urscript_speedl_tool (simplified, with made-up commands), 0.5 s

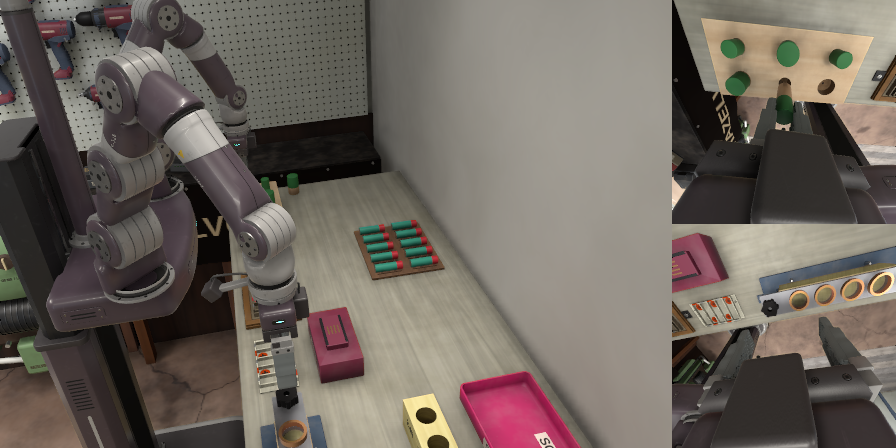R -117 619 644, 0 100 0, 18 0 -98, 94. L -295 676 1412, 0 100 0, 10 0 -99, 23. Base. Camera 843, -3 52 86, 100 6 0

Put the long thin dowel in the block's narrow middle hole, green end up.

right: speedl(in_tool([0.001, -0.001, 0.000, 0.00, 0.00, 0.00]), a=5)
right: rq_move(0)
left: speedl(in_tool([-0.004, 0.004, 0.027, 0.00, 0.00, -0.14]), a=5)
left: rq_move(255)
set_base([0.000, 0.000, 0.000])
